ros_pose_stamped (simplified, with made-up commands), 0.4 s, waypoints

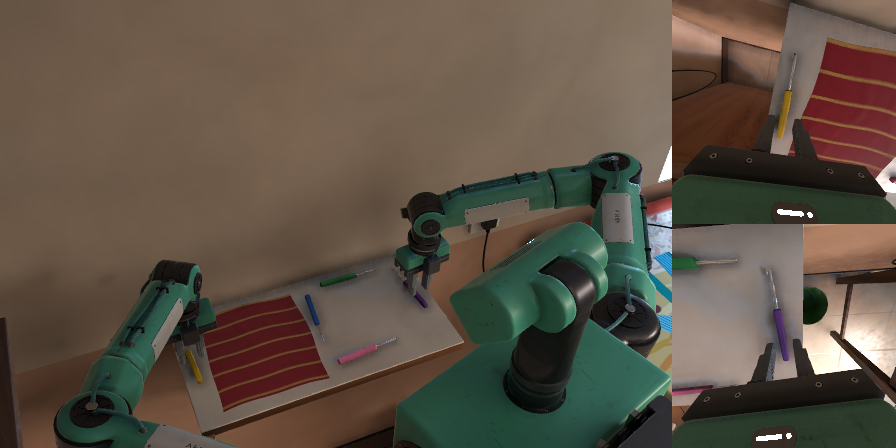R 527 -284 36, 0 0 -100, -16 -99 0, 26. L 669 208 45, 1 -1 -100, -23 -97 0, 26. Camera -227 563 1184, 59 -48 -65, -63 -78 1
right_pose: {position: {x: 0.5272, y: -0.2845, z: 0.0358}, orientation: {x: 0.997, y: -0.080, z: -0.001, w: 0.001}}
right_gripper: {position: 0.0263}
left_pose: {position: {x: 0.6695, y: 0.2085, z: 0.0446}, orientation: {x: 0.993, y: -0.114, z: 0.004, w: 0.003}}
left_gripper: {position: 0.0264}

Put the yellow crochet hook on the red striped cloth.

right_pose: {position: {x: 0.5342, y: -0.2885, z: 0.0358}, orientation: {x: 0.997, y: -0.080, z: 0.002, w: 0.001}}
left_pose: {position: {x: 0.6689, y: 0.2087, z: 0.0453}, orientation: {x: 0.993, y: -0.117, z: 0.004, w: 0.004}}
